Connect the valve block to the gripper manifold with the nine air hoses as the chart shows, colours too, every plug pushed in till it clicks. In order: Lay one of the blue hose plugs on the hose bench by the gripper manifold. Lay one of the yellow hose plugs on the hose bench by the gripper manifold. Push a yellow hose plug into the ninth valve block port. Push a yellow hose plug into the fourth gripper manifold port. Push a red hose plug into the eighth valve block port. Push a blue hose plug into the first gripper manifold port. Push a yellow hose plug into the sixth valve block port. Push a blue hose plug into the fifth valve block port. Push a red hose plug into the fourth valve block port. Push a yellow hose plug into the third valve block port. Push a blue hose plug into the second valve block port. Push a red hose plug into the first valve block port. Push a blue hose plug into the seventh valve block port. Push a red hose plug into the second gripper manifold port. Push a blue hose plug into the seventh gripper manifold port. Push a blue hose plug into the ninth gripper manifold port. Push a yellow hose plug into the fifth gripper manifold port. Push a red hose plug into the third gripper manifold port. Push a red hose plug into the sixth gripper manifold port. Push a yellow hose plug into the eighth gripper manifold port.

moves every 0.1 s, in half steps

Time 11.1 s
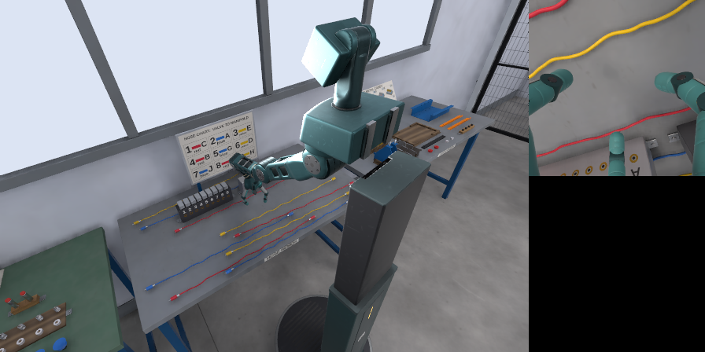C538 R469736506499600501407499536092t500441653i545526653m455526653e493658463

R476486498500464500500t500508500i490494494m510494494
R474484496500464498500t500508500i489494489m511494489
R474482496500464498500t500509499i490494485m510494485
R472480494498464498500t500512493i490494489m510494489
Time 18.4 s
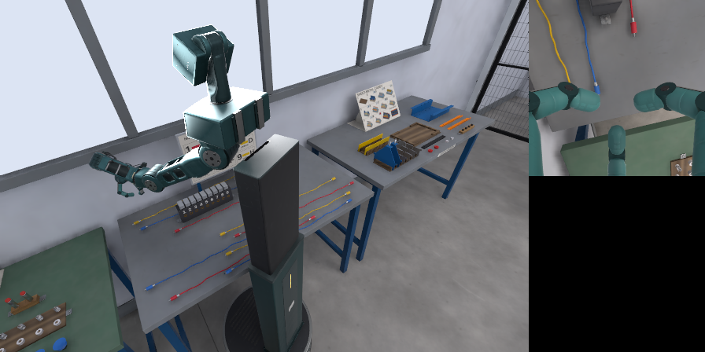C538 R335695482520598493489495401037t500473636i523514636m477514636e384650451

hold
hold
R502500498
R500508500e500508500
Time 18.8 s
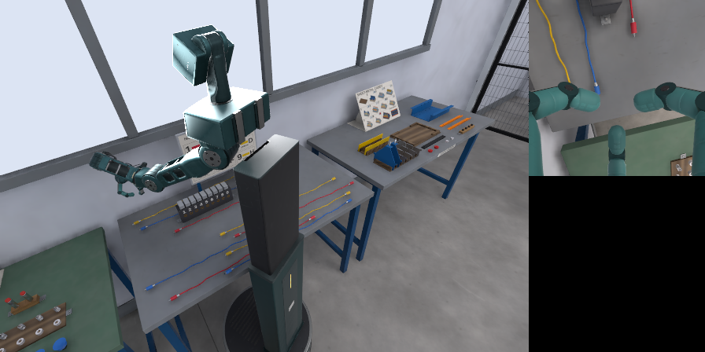C538 R335695482520598493489495401037t500473636i523514636m477514636e384650451

R498518502e500518500
R498530502e500530500
R500540500e500540500
R502548500e502544500
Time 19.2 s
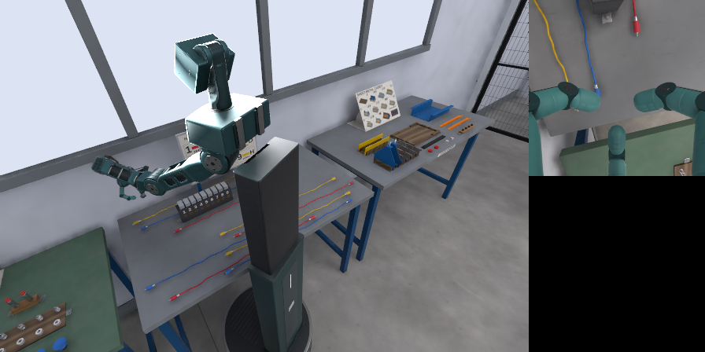C538 R335701482520598493489495401037t500473636i523514636m477514636e384657451

R500550500e502542500
R500546500e500540500
R500540500e500540500
R500536500e500540500
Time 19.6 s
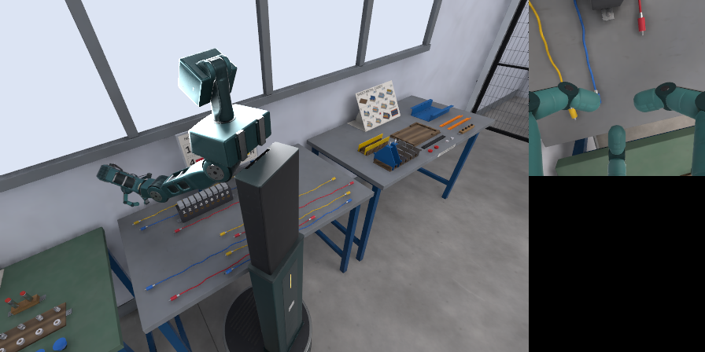C538 R335712482520598493489495401037t500473636i523514636m477514636e384666451

R500538500e500540500
R500540500e500540500
R500538500e500540500
R500542500e500542500
